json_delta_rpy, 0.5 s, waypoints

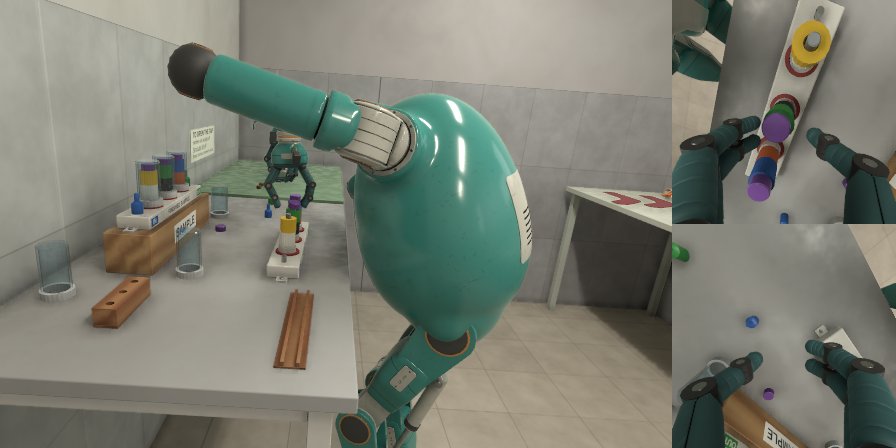R 482 -120 151, 0 0 -100, -99 17 0, 46, tips 0 -32 145, 12 31 147, -12 31 146. L 321 76 131, -8 1 -100, 73 68 -5, 50, tips 0 34 145, 12 -34 147, -12 -34 147. Base. Camera -241 977 386, 41 -87 -28, -89 -45 7

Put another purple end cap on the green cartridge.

{"right": {"position": {"x": 0.0, "y": 0.0, "z": -0.2}, "thumb": {"thumb_x": 0.0, "thumb_y": -0.3, "thumb_z": 0.1}, "index": {"index_x": 0.0, "index_y": -0.1, "index_z": 0.1}, "middle": {"middle_x": 0.0, "middle_y": -0.5, "middle_z": -0.1}}, "left": {"position": {"x": -8.4, "y": 1.6, "z": 5.3}, "rotation": {"roll": -0.6, "pitch": -4.6, "yaw": 0.0}, "thumb": {"thumb_x": 0.0, "thumb_y": -0.3, "thumb_z": 0.0}, "index": {"index_x": 0.0, "index_y": 0.4, "index_z": -0.1}, "middle": {"middle_x": 0.0, "middle_y": 0.2, "middle_z": 0.0}}, "base": {"forward": -0.1, "left": 0.0, "turn_left": 0.0}}
